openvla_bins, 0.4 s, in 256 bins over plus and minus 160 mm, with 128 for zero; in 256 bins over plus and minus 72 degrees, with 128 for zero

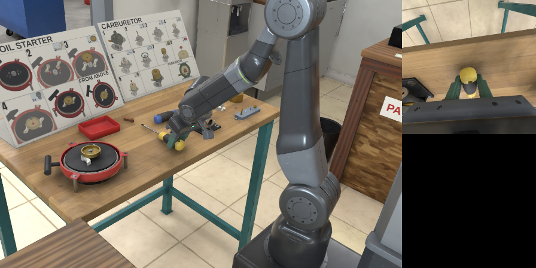R -78 26 1229, -36 61 70, -71 31 -64, 33. Base. Camera 669, 8 -86 -50

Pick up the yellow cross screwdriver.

127 92 110 139 128 96 72 128 128 128
